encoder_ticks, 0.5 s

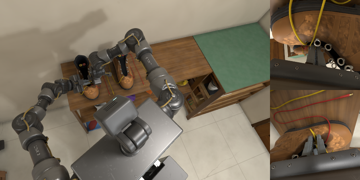R joints 86 26 -112 99 -60 -23 92, 558 -184 98, 29 3 -96, -89 36 -26, 13. L joints 71 2 -100 59 -28 19 29, 570 -146 105, -4 -78 -62, 86 -34 38, 4. Torso joints 839. Base. Camera 22 92 1196, 24 -36 -90, -69 -72 10
3024,2344,778,3178,1363,1784,3090,13,2851,2068,907,2717,1724,2265,2374,4,839,0,0,2048

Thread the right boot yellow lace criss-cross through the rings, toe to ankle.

3030,2357,779,3196,1356,1783,3094,13,2885,2107,910,2801,1685,2188,2406,0,839,0,0,2048
